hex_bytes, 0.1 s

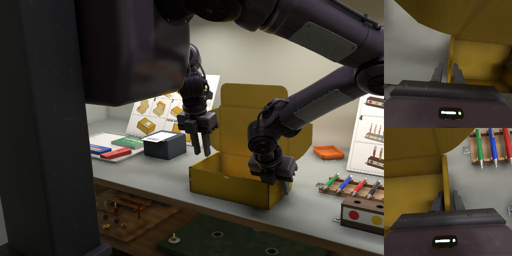R 218 434 1001, 31 83 46, 83 0 -56, 24. L 14 361 1134, 12 98 17, 82 0 -57, 24. Base. Camera 1264, -1 25 97, 100 5 0

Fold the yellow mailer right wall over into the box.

8077FE7FA800800800C77800800800800800800C74800800800
